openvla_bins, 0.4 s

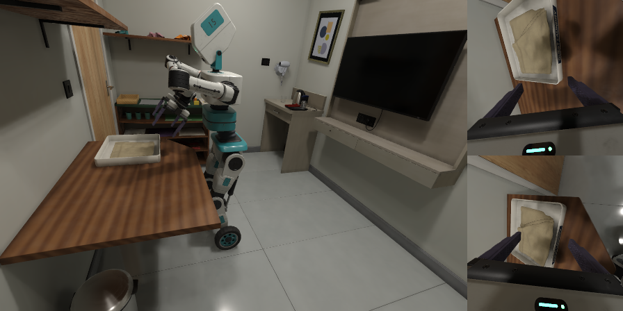R -470 -243 1446, -61 78 17, 73 47 49, 126. L -407 -153 1265, -61 77 17, 74 47 49, 119. Base. Camera 611, 7 -90 -42

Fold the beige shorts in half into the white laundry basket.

137 109 120 129 128 127 255 138 108 121 128 128 128 255 128 128 128
